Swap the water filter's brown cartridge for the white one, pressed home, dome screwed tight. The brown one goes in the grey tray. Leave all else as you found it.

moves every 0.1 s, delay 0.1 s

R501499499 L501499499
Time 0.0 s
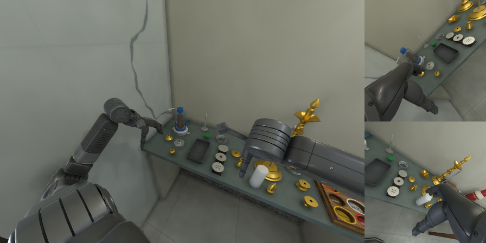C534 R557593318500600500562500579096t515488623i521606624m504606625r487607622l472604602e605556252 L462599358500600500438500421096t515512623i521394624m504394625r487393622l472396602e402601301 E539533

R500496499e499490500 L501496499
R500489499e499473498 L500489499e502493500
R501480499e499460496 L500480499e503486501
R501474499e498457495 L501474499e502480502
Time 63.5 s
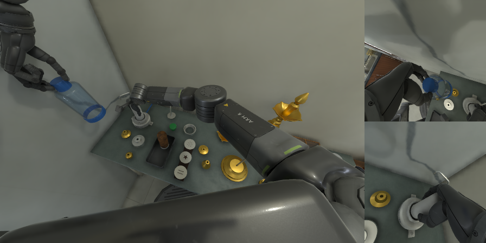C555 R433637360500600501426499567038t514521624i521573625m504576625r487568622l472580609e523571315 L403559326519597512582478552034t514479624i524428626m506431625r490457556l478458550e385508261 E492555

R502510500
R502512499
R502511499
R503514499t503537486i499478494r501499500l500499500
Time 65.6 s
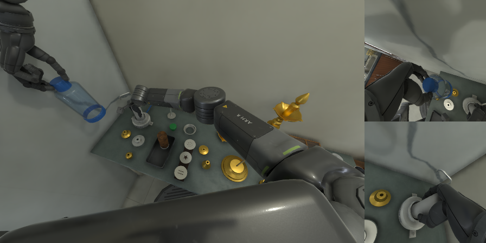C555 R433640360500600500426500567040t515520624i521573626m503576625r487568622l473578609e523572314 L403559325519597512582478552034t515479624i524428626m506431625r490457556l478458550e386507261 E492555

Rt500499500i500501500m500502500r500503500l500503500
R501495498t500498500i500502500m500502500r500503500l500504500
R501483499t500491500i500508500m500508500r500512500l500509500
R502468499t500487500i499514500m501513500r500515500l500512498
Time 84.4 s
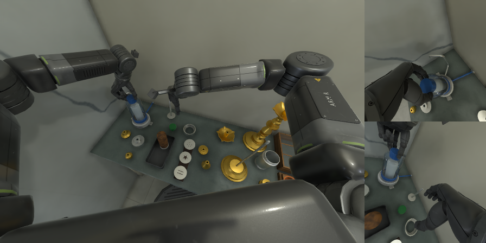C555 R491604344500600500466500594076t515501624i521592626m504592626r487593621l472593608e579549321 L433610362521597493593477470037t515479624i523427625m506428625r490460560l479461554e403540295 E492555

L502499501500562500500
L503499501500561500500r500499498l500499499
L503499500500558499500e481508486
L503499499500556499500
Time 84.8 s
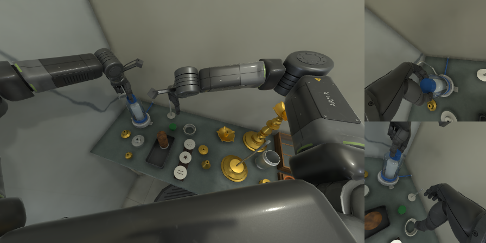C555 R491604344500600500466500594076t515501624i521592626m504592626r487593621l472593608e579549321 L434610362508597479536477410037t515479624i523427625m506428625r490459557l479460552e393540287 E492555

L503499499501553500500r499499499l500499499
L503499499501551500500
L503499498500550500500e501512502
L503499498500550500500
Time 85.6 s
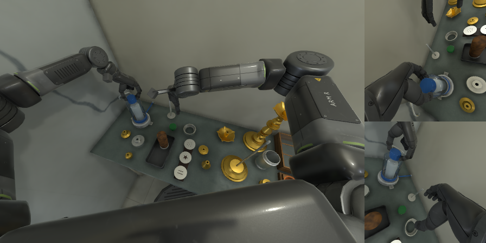C555 R491604344500600500466500594076t515501624i521592626m504592626r487593621l472593608e579549321 L434610362480598490413478456037t515479624i523427625m506428625r490458556l478459551e392550287 E492555

L501499496501560501500
L500499496501561501500e535501523
L500499496500562501500e539497522
L499499496500562501500e538497520
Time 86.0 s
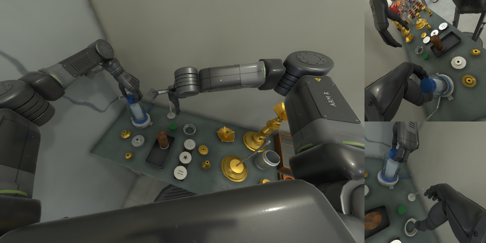C555 R491604344500600500466500594076t515501624i521592626m504592626r487593621l472593608e579549321 L434611361480597509410478537037t515479624i523427625m506428625r490458556l478459551e403554295 E492555

L499499496500562501500e535497517
L498499497500562501500e529495512
L498499498500546500500
L499499498500522500500
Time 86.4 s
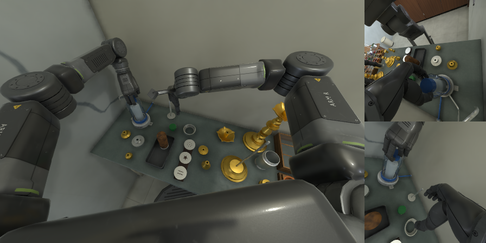C555 R491604344500600500466500594076t515501624i521592626m504592626r487593621l472593608e579549321 L434611361493597521470478593037t516480624i524427625m506428625r490458556l478459551e416552301 E492555

hold
L500499499500501501500
Lt499483496r500499499l500499500
hold
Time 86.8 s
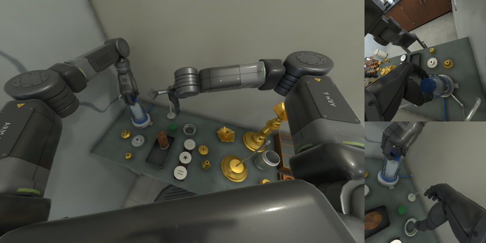C555 R491604344500600500466500594076t515501624i521592626m504592626r487593621l472593608e579549321 L434611361496598521481478596037t516480624i524427625m506428625r490458556l478459551e418552302 E492555

hold
hold
L500499498
L500499498501500500500
hold
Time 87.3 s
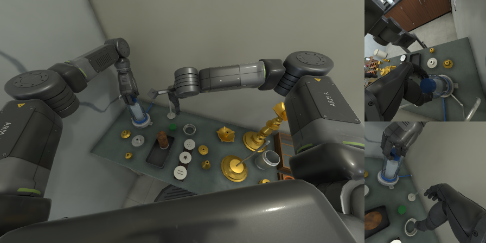C555 R491604344500600500466500594076t515501624i521592626m504592626r487593621l472593608e579549321 L434611361496598522481478596037t515480624i524427625m506428625r490457556l478458551e418552302 E492555

hold
Lt500488498i499506499m500505499
L500499498500498500500t500496500i500502500m500502500
L500499498500495500500t500501500i500499500m500499500
L501499499500489500500t500501500i500499500m500498500
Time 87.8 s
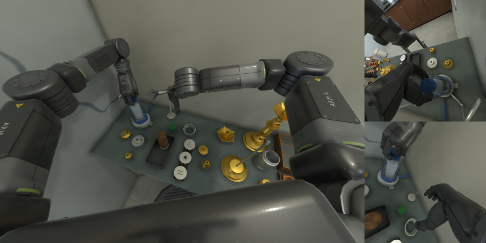C555 R491604344500600500466500594076t515501624i521592626m504592626r487593621l472593608e579549321 L434611361496597522479478595038t515480624i523427625m506428625r490457556l478458551e417552302 E492555

L501500499501471500500t500501500i500498500m500498500
L502500500501452500500t501502500i500497500m500497500
L501499500500441500500t501504500i500496500m500496500e475504489
L501498501500440500500
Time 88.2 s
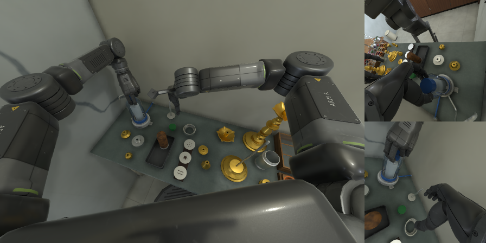C555 R491604344500600500466500594076t515501624i521592626m504592626r487593621l472593608e579549321 L434611361487597519444477580043t515483625i524425625m506425625r490457556l478458551e413553300 E492555

L501498501500439500500t500502500m500498500r500501502l500500502e466500481
L501499501500440499500r500502506l501502505
L500499501501439499500m500499500r500501504l501503504e466496478
L500498501501440500500t500499500r500501507l501502504
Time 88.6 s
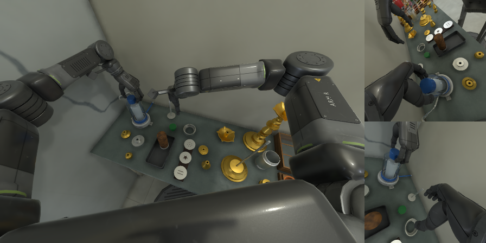C555 R491604344500600500466500594076t515501624i521592626m504592626r487593621l472593608e579549321 L434611361477597501403477508049t515486625i524422625m506422625r490458558l478459553e400553293 E492555

L500498501501444500500l500500503
L500498501501446499500e483487486
L499499500500448499500r500500502l501500502
L499499500500449499500l501500501
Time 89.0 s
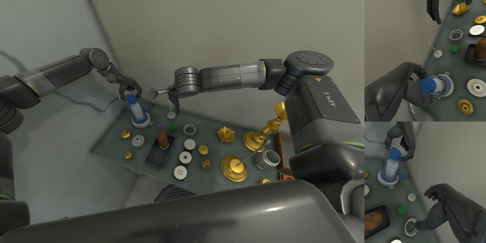C555 R491604344500600500466500594076t515501624i521592626m504592626r487593621l472593608e579549321 L434611362483597485428477434049t515485625i524422625m506421625r490459565l478460558e390549285 E492555

L499499500500449500500l501500501
L500498499500448500500l500500501
L500499499500447500500e507495506
L499499499500444500500
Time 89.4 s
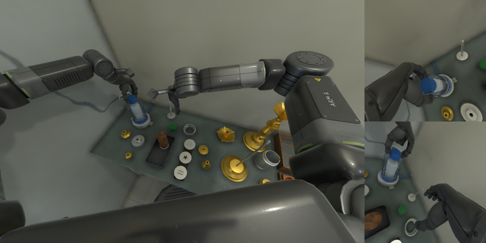C555 R491604344500600500466500594076t515501624i521592626m504592626r487593621l472593608e579549321 L433611362498597477491477403049t515485625i524422625m506421625r490459566l479461559e389544284 E492555

L499499498500441500500
L499499498500440500500
L499499498500440500500
L500499497500440500500e527500519
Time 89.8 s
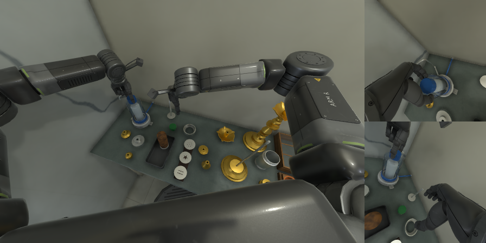C555 R491604344500600500466500594076t515501624i521592626m504592626r487593621l472593608e579549321 L433611362516597484566477428049t515485625i524422625m506421625r490460566l478461560e394544289 E492555

L500499496500439500500e530498520
L501498496499440500500e530501518
L501499496499443500500e527507515
L501499497500464500500e517507510
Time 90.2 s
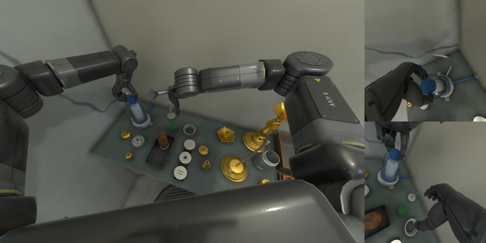C555 R491604344500600500466500594076t515501624i521592626m504592626r487593621l472593608e579549321 L433611361523597501597477504049t515485625i524422625m506421625r490460566l478461560e405544296 E492555

L500499498500486500500
hold
hold
Lt500497500i500503500m500503500
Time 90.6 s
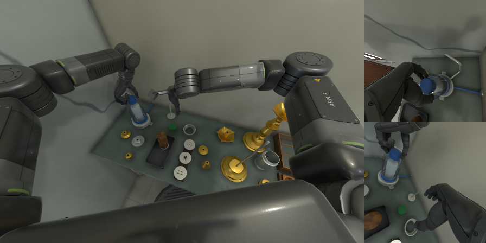C555 R491605344500600500466500594076t515501624i521592626m504592626r487593621l472593608e579549321 L433612361521597508591477535049t515485625i524422625m506421625r490460566l478461560e409546298 E492555

L501498500500501500500t500495500i500505500m500505500
L501498500500502500500t500495500i500505500m500505500
Lt500495500i500505500m500505500
L500499499501501500500t500501500i501500500m500505500
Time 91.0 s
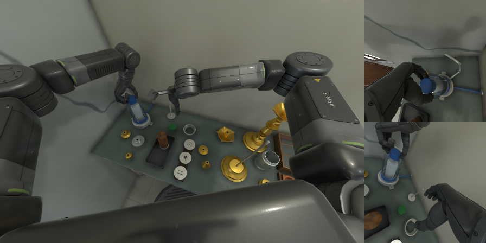C555 R491605344500600500466500594076t515501624i521592626m504592626r487593621l472593608e579549321 L433611361521597507591477534041t515482625i524426625m506425625r490460566l478461560e409546298 E492555

L500499499501502500500t500494499i500503499m500503499
L500499499500504500500t501480495i499509498m500508497r500500498l501500498
L500499499500510500500t502473493i498512498m499511496r500500497
L500499500500529500500r500500497l501500497
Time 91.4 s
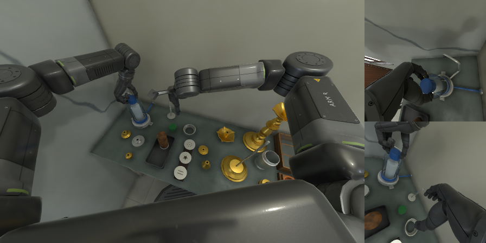C555 R491605344500600500466500594076t515501624i521592626m504592626r487593621l472593608e579549321 L433611361522597507592477531038t515480624i524427625m506427625r490460566l479461559e409546298 E492555

L500499501500548500500t502472492i499514497m500512496r500500497e481492489
L500499501500558500500t502470490i499516496m500514495r500500497l501500498
L501499501500560500500t501477494i499512498m500511497r500500497l500500498
L501499501500561499500r500500497l500500498e474497482
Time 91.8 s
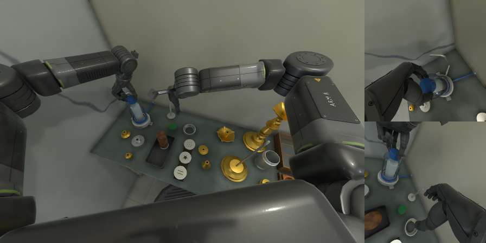C555 R491604344500600500466500594076t515501624i521592626m504592626r487593621l472593608e579549321 L433611361521597494594478474036t516479624i524427625m506428625r490460562l479461556e402543294 E492555

L502499501500560499500t501473492i498514497m500512496l500500498
L502499500500559500500t500476493i499513497m500510496r500499497l500499498
L503499500500558500500t500475493m500511496l500499498e483506486
L503499499500555500500r500499498l500499498
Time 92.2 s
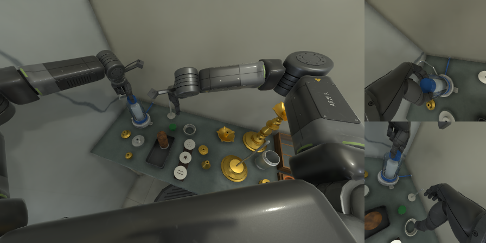C555 R491604344500600500466500594076t515501624i521592626m504592626r487593621l472593608e579549321 L434611362509597479541478412036t516479624i523427625m505428625r490460559l479460553e392543287 E492555

L503499499500552499500t501471491i498515496m500513495r500499499
L503499498500551500500t500477494i499512498m501511497r500499499l500499499
L503499498500550500500
L502499498500550500500r499499499e506512506
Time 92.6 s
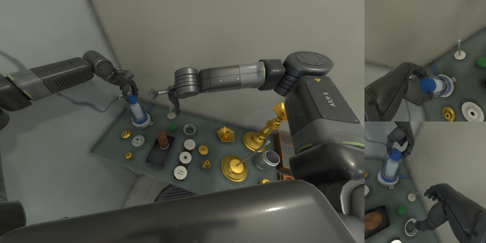C555 R491604344500600500466500594076t515501624i521592626m504592626r487593621l472593608e579549321 L434611362492598479468478408036t515479624i523427625m506428625r490458557l478459551e388547284 E492555

L503499497500552500500i498512497
L503499497500553501500
L502499496500556501500e522507518
L501499496500559501500
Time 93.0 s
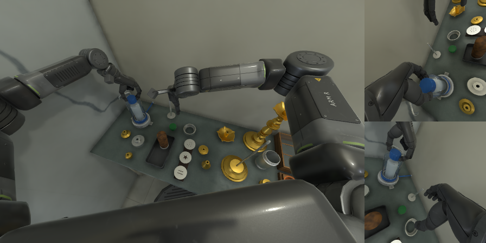C555 R491604344500600500466500594076t515501624i521592626m504592626r487593621l472593608e579549321 L434611362481598490414478453037t515479624i524427625m506427625r490458556l478458551e392552287 E492555

L501499496500561501500
L500499496500562501500r500499500
L500499496500561501500t502473492i499514497m500512496e538499520
L499499496500560501500t500469490i499516496m500513495e536495517
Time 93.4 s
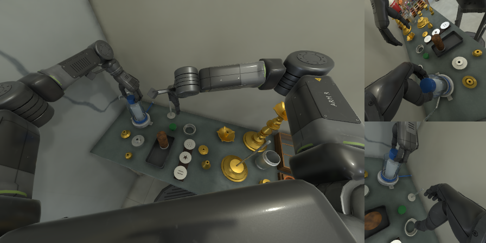C555 R491604344500600500466500594076t515501624i521592626m504592626r487593621l472593608e579549321 L434611361480598509409478534037t517479624i523427625m506428625r490457556l478458551e404554295 E492555

L498499496500554501500t497466488i499518495m500514494e530494513
L497499496500544501500t492466488
L497499496500535502500t488467488
L498499498500527502500t487468488i499516496
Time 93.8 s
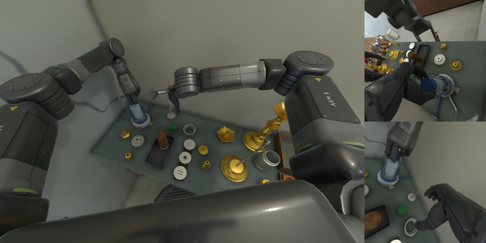C555 R491604344500600500466500594076t515501624i521592626m504592626r487593621l472593608e579549321 L434611361491598520456478587034t526478624i523428625m505430624r490457556l478458551e414553300 E492555

L500499499500517501500t485468488
L502499500501508501500
Lt484469489i499512497m502515495
hold
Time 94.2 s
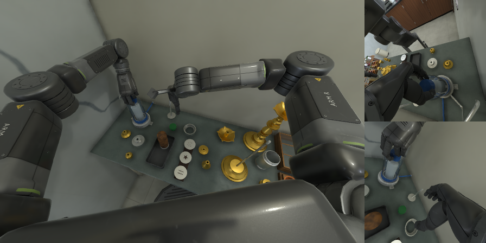C555 R491604344500600500466500594076t515501624i521592626m504592626r487593621l472593608e579549321 L433611361496598521479478595031t524476623i523432624m505429624r490457556l478458551e417552302 E492555

Lt489473491i500510498m501513496
Lt493489497i500504499m500506498
Lt500501500i500499500m499500500
Lt500501500m499499500
L504499500501500500500t499502500i499498500m500499500
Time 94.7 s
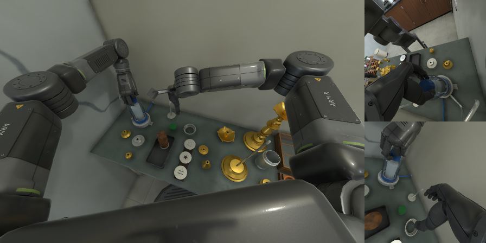C555 R491604344500600500466500594076t515501624i521592626m504592626r487593621l472593608e579549321 L433611361496598521479478595032t525477624i524431624m505428624r490457556l478458551e417552302 E492555

Lt498502500i499498500m500498500
L503498500t497504500i499496500m500496500
L502490500t493512500i500488500m500489500r500500503l500501501
L501478499t490518500i500480500m501485501r500502506l501502505
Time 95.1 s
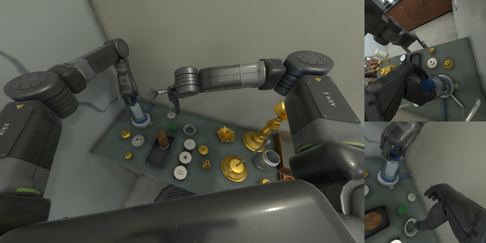C555 R491604344500600500466500594076t515501624i521592626m504592626r487593621l472593608e579549321 L434611361496598522480478595039t525480624i523427625m505425624r490457556l478458551e417552302 E492555

L502469495501498501500t492519500i501480500m501483501r500501504l501501504
L505465490501495500500t496511500i500489500m501489500r500502505e489481495
L509467481500489500500t499504500i500497500m500496499l501502503
L512470474500484500500m500499500r500502503l501502503
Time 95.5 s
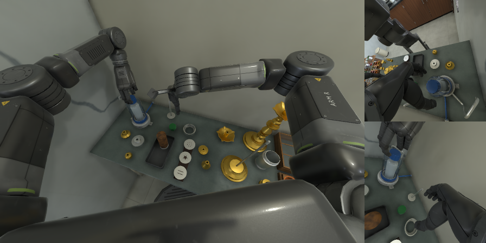C555 R491604344500600500466500594076t515501624i521592626m504592626r487593621l472593608e579549321 L435600359495597522477477594080t516501624i524405625m506406625r490459562l479460555e414546300 E492555

L513475472500483500500r500500502
L512480475500484500500r500500502l500500501
L509488484499490499500l500499501
L504495493499496499500
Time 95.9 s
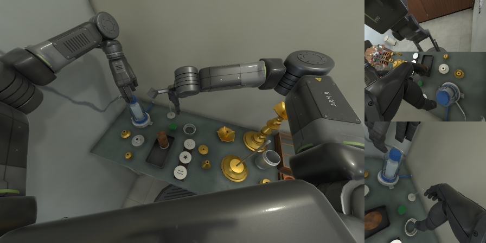C555 R491603344500600500466500594076t515501624i521592626m504592626r487593621l472593608e579549321 L440589349489597521456476587081t515501624i523405625m506405625r490460565l479462558e404542295 E492555

Ll500499501
hold
hold
hold
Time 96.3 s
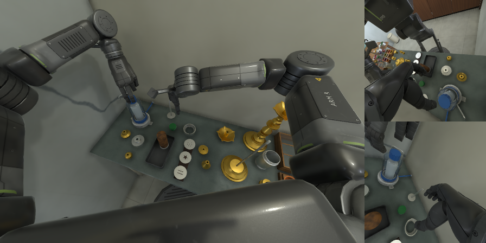C555 R491604344500600500466500594076t515501624i521592626m504592626r487593621l472593608e579549321 L441588348489597520453477585081t515501624i523405625m506405625r490460566l479461559e402542294 E492555

hold
hold
hold
hold
